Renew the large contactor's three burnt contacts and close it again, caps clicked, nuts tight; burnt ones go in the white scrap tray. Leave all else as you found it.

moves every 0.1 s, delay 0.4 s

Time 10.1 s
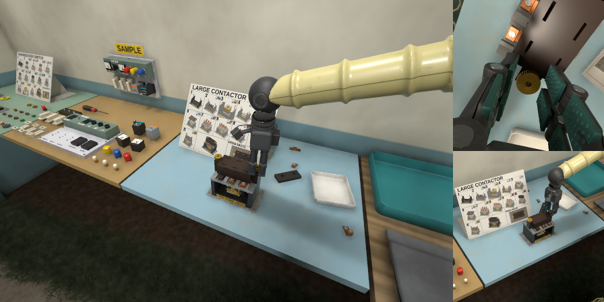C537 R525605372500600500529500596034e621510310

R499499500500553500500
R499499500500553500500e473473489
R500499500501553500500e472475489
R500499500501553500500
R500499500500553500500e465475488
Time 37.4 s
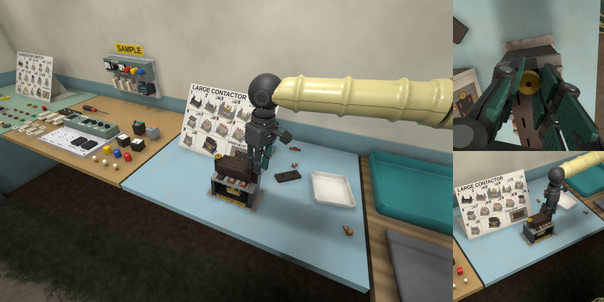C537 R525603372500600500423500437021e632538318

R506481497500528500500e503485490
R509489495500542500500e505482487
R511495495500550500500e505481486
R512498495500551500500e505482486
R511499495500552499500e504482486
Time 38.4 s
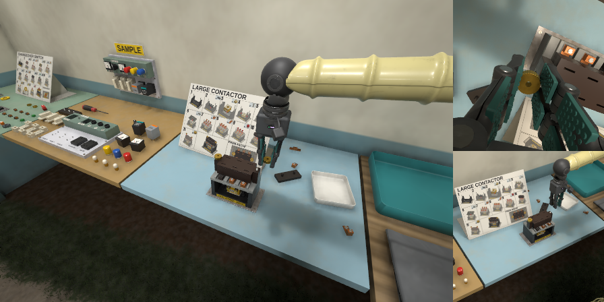C537 R532594369500600500409500542021e634524309

R511532494500551499500e500493495
R511541495501551500500e499497498
R509547496501543500500e498502503
R507548497500529500500e497508509
R503547498500516500500e497513513
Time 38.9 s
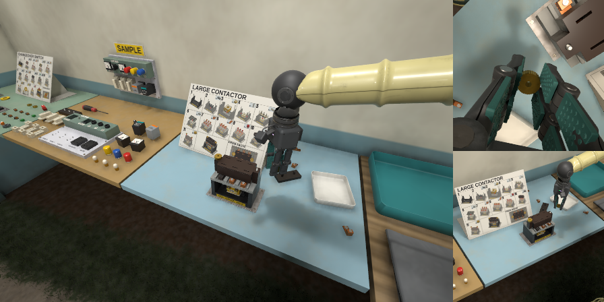C537 R538601366500600499488501599021e635516302

R501547499e497517515
R500541499e497517514
R500531500501500500500e498514511
R500519499e498509507
R499510499500500500500e499505504
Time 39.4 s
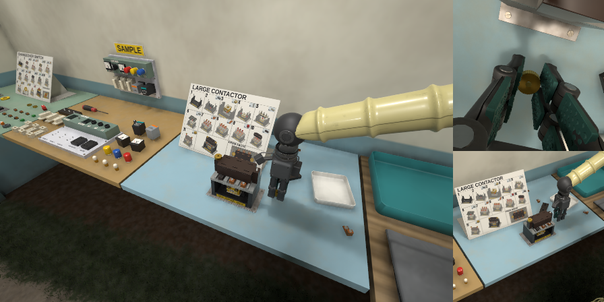C537 R542628364500600499545501589021e634518305

hold
R500503500
hold
hold
R500502500500500500515
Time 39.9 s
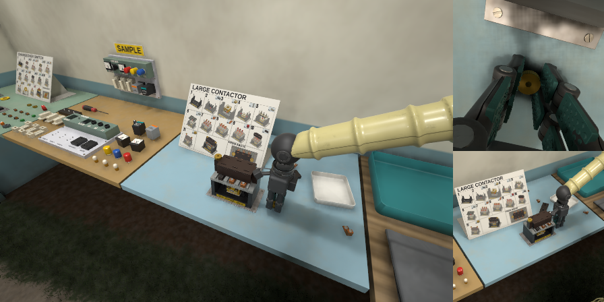C537 R542640364500600500545500589021e633525311

R500500500
R499498500
R499493500
R500483500
R500473500e503488490
R499463500e504485486
R499456500e503482484
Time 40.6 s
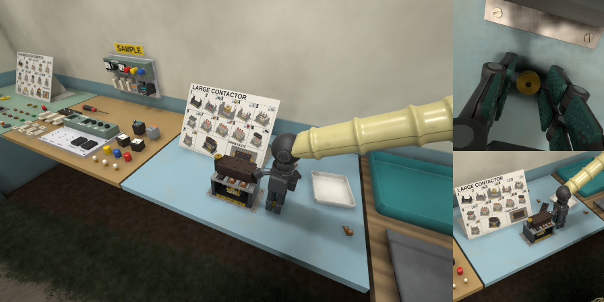C537 R542639364500600500545500589036e633524310

R499453500500502500500e501480484
R496452501500506500500e498479486
R490454505500516500500e488475490
R482456509500527500500e478471495
R474464512500539500500e467468501
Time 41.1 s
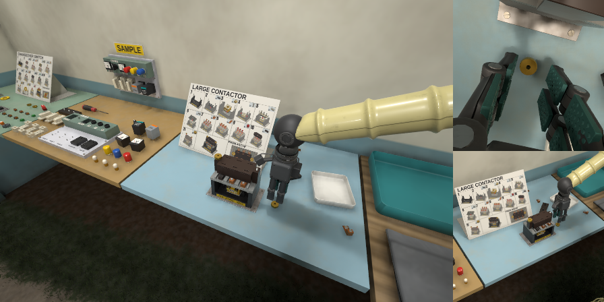C537 R542623364500600500545500589036e634517304

R468473515500549500500e457466505
R466485516500553500500e452469507
R466494515500553500500e450473508
R466498516500554500500e447474507
R465499516501555500500e443475505
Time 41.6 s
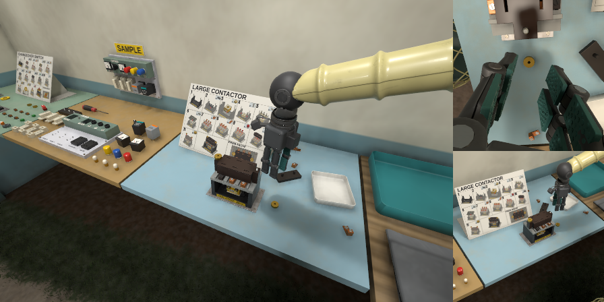C537 R535599368500600500577500563036e626502299

R465499516501556500500e441477503
R465499516501555501500e440480501
R466500516501554501500e439483499
R467501516501554500500e438486499
R471504514501547500500e445492500
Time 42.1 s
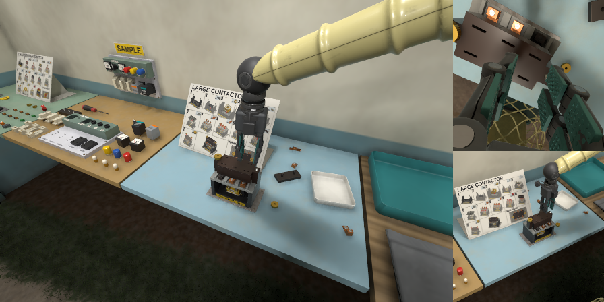C537 R516595376500600499594499466036e596486303

R476509511501538500500e455497500
R486509506501524500500
R493505503501512501500
R498502501
hold
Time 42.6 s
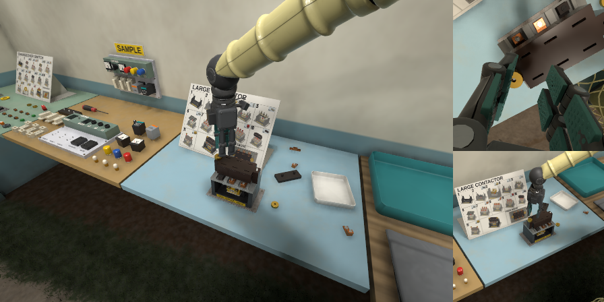C537 R498596385500600499521499402036e563479304

R500500499500500500500
R500500499
hold
R500501500
R500503499
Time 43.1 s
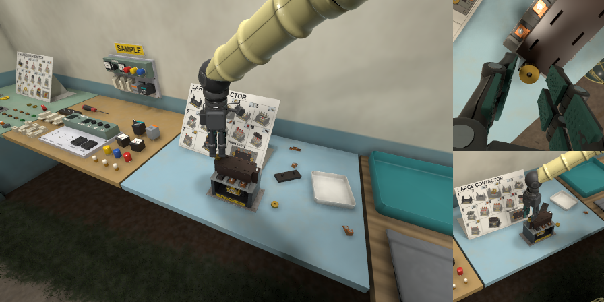C537 R493598387500600500497500400036e555478304

R500506499
R500509499
R499511500
R499511500
R500508499
